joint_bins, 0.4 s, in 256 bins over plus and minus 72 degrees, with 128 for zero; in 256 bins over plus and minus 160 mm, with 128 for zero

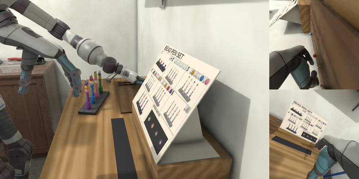R joints 67 85 -75 136 -136 60 -118, 489 -348 289, 0 0 -100, 100 0 0, 119, tips 21 -14 152, 30 130 154, 6 130 155. L joints 41 53 -65 84 -42 -19 42, 764 394 37, 75 43 -50, -53 84 -8, 12, tips 24 -35 133, 26 -81 135, 9 -54 93. Torso joints 566. Base. Camera 720 -845 482, -1 93 -37, 100 1 -1

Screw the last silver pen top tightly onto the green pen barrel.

128 128 128 128 128 128 128 255 128 128 128 128 128 128 128 128 128 144 127 114 135 180 95 113 26 128 128 128 128 128 128 128 128 128 128 128 128 128
